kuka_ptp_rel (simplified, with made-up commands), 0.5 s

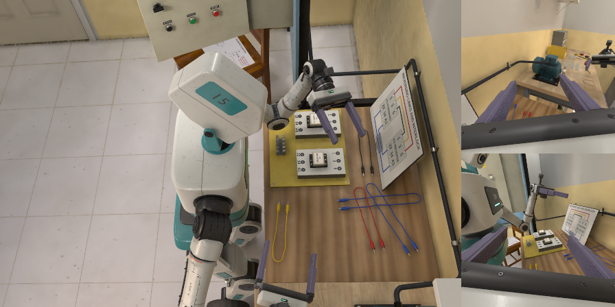R joints -29 46 53 117 -34 93 -46, 268 -290 333, 18 98 -7, 94 -19 -27, 128. L joints 35 12 5 122 -100 91 -6, 462 66 384, 35 -92 -20, -89 -39 25, 90. Torso joints 360. Base. Camera 256 -806 1708, -10 53 -84, 99 2 -11

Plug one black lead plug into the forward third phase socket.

R: PTP_REL {A1 6.52, A2 8.38, A3 -8.35, A4 1.34, A5 0.36, A6 -10.91, A7 2.33}
L: PTP_REL {A1 2.51, A2 6.65, A3 -4.33, A4 -11.25, A5 1.74, A6 5.22, A7 32.52}
L: GRIP(31.4)
